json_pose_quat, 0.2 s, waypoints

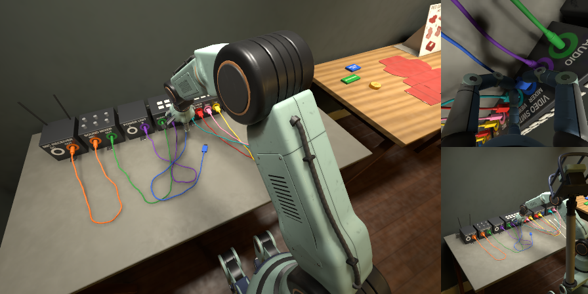R 622 103 46, 40 1 -92, 92 -1 40, 20, tips 0 -9 128, 21 11 133, -20 10 133. Base. Camera 48 179 589, 56 -25 -79, -41 -91 0
{"arm": {"position": [0.622, 0.103, 0.046], "rotation": [0.142, 0.695, 0.689, 0.148], "gripper": 0.020, "thumb": [0.000, -0.009, 0.128], "index": [0.021, 0.011, 0.133], "middle": [-0.020, 0.010, 0.133]}, "base": [0.000, 0.000, 0.000]}

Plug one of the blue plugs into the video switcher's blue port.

{"arm": {"position": [0.614, 0.103, 0.050], "rotation": [0.141, 0.696, 0.689, 0.147], "gripper": 0.033, "thumb": [0.000, -0.028, 0.135], "index": [0.019, 0.011, 0.133], "middle": [-0.019, 0.012, 0.133]}}
